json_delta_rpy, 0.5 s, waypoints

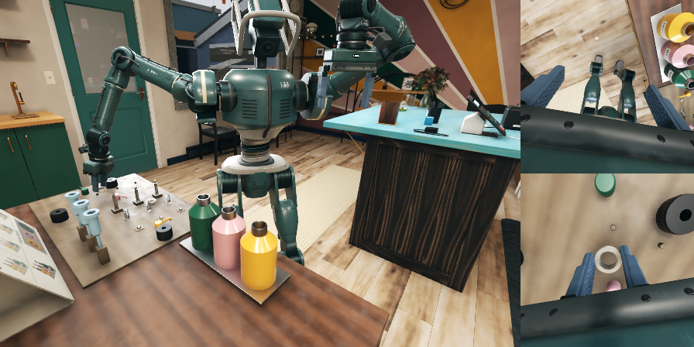R -36 -649 858, -7 -20 -98, -93 36 -1, 35. L 427 116 1232, 0 0 -100, 0 -100 0, 110. Base. Camera 1012 -240 1307, -90 22 -38, 23 97 2

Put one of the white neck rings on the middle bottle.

{"right": {"position": {"x": 112.3, "y": 3.1, "z": 112.5}, "rotation": {"roll": -0.3, "pitch": 0.3, "yaw": 24.0}, "grip": 0.00}, "left": {"position": {"x": 0.3, "y": 0.4, "z": 0.0}}, "base": {"forward": 0.1, "left": 0.1, "turn_left": 0.0}}
